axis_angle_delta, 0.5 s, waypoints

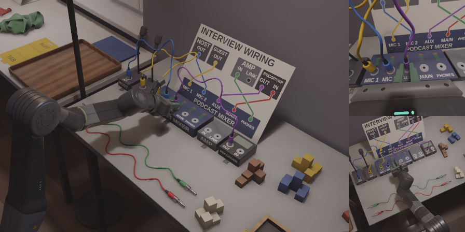R 742 35 67, 86 0 -52, 0 -100 0, 13. Base. Camera -89 -744 974, 56 52 -65, 70 -71 4

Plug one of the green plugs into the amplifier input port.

position: -0.6 0.0 0.5; rotation: -0.43 0.25 -0.87 0.1; gripper: 2.8
base: 0.0 0.0 0.0
